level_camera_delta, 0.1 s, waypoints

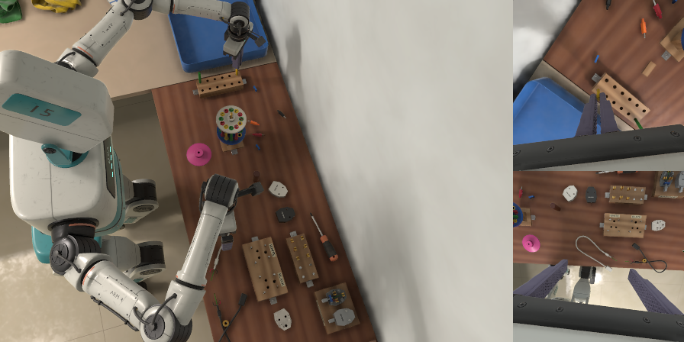R -16 1203 315, 0 100 0, 19 0 -98, 128. L 18 1410 948, 0 100 0, -43 0 -90, 7. Base. Camera 1514, 6 93 36, 100 -6 0

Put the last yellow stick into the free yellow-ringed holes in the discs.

R500500500 L500483500500500499493 B500500500
